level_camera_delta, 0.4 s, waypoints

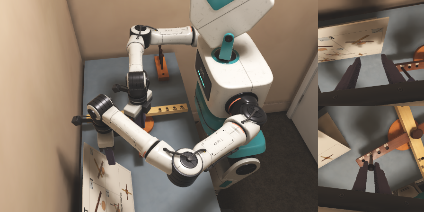R -79 937 716, 0 100 0, 48 0 88, 17. L -175 903 568, 0 100 0, -14 0 99, 56. Base. Camera 1143, 0 75 66, 100 0 0

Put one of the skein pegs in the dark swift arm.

R500510500500500500491 L500500500 B500500500
